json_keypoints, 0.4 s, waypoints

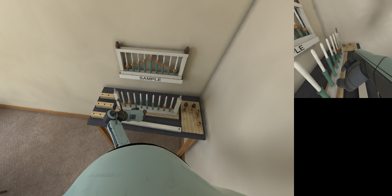R 589 -45 905, 66 -32 -68, -44 -90 -1, 16, tips 20 31 149, 21 80 150, 8 52 88, -13 48 79. Base. Head -9 53. Camera 103 -12 1687, 60 -10 -79, -16 -99 0
{"arm": {"points": [510.4, -6.5, 987.3, 597.1, -28.5, 905.4, 581.3, -60.5, 905.1], "thumb": [19.6, 31.3, 149.0], "index": [20.6, 80.5, 150.1], "middle": [8.4, 51.6, 88.3], "ring": [-13.2, 48.4, 79.2]}, "base": [0.0, 0.0, 0.000], "head": [-0.160, 0.918]}

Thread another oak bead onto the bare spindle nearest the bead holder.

{"arm": {"points": [459.2, -144.2, 974.9, 545.2, -169.8, 893.3, 528.5, -201.4, 893.4], "thumb": [19.3, 31.0, 149.0], "index": [20.0, 80.2, 150.0], "middle": [7.4, 52.5, 90.0], "ring": [-13.2, 48.2, 78.7]}, "base": [-0.1, 0.0, 0.000], "head": [-0.159, 0.918]}
